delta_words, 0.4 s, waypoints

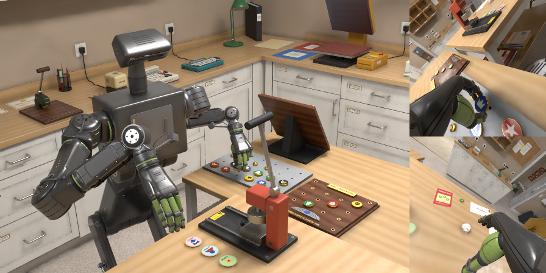R -124 708 1107, 0 100 0, 59 0 -80, 96, tips 15 -12 123, 21 106 124, 4 106 125, -13 107 122, -28 104 102. L 109 963 1874, 0 100 0, -35 0 94, 32, tips 14 -21 124, 24 -69 125, 6 -67 125, -9 -41 58, -21 -39 53. Base. Camera 1822, -2 40 92, 100 4 0

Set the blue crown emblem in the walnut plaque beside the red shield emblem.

R right 1t500500500 L right 82 up 26 near 51 cw 1 close 15t501484497i499508498m500506498r499498498l500498498
